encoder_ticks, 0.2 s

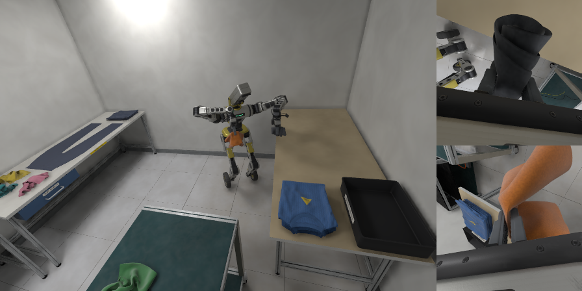R joints 138 41 -110 115 -89 79 -13, 467 -159 1066, 61 -6 -79, -79 9 -61, 8. L joints 121 33 -107 76 -67 95 110, 514 195 1017, 5 -1 -100, 94 -35 5, 35. Torso joints 299. Base. Camera 1890 -554 1913, -83 14 -54, 25 96 -13
3621,2517,801,3354,1035,2945,1903,8,3426,2424,832,2913,1288,3124,3303,35,299,0,0,2048

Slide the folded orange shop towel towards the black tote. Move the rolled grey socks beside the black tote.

3621,2517,801,3354,1035,2945,1905,6,3426,2424,832,2913,1288,3124,3302,35,299,0,0,2031
